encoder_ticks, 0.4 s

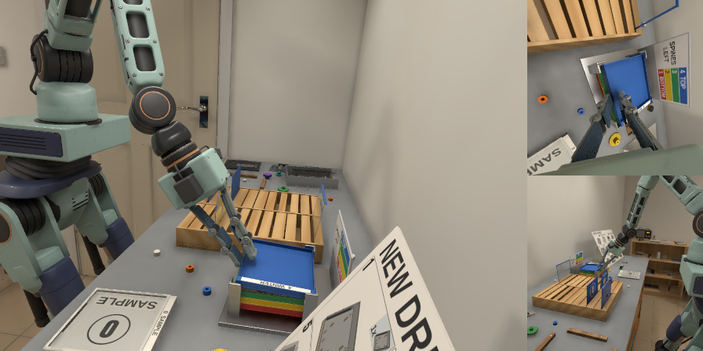R joints 34 43 -2 115 108 21 -50, 541 -254 883, 56 0 -83, 83 2 56, 16. Torso joints 410. Base. Camera 628 -742 1178, -11 95 -29, 99 14 7
2439,2537,2028,3352,3273,2292,1475,16,410,0,0,2048

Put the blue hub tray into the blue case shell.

2447,2514,2026,3374,3261,2302,1482,16,410,0,0,2048
